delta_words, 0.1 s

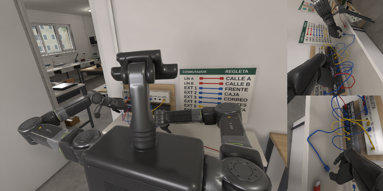R 101 563 790, 51 84 18, -34 0 94, 15, tips 15 26 124, 15 68 125, 7 44 74, -10 40 66, -21 39 60. L -189 432 860, 4 76 64, -100 0 6, 9, tips 15 -30 124, 15 -64 125, 7 -44 75, -10 -40 66, -21 -39 60. Base. Camera 1456, -4 36 93, 99 10 0

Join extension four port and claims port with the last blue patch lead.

R down 2 cw 5 open 1t500500500i500500500m500500500r500500499l500500500 L right 1 open 1t500500500i499500500m500500500r500500500l500500500 B500500500
